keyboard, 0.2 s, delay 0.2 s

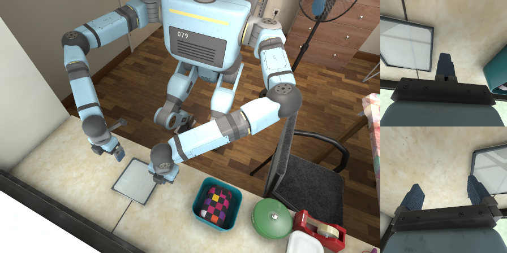R -305 705 399, 0 100 0, 91 0 -42, 94. L -77 709 292, -4 100 -1, 91 3 -42, 0. Camera 771, 2 80 61, 100 -3 0

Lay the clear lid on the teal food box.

R> f1 L> a1
